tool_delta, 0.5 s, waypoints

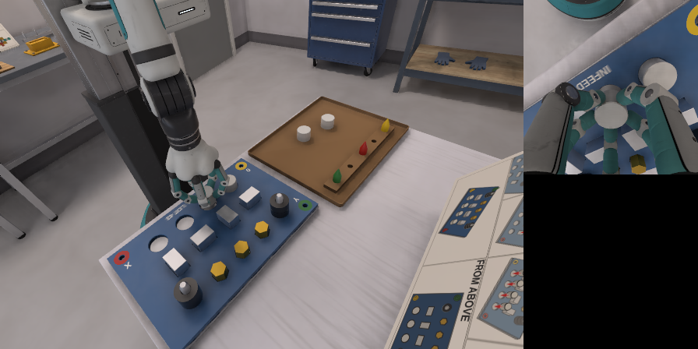R -170 454 399, 0 100 0, 77 0 -64, 33, tips 0 -24 146, 24 -8 145, 15 20 146, -15 20 146, -23 -8 146. Camera 513, -6 71 70, 100 8 0

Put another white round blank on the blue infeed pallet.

R501499508500500500485t500525486i469510478m480472477r521472477l531511479
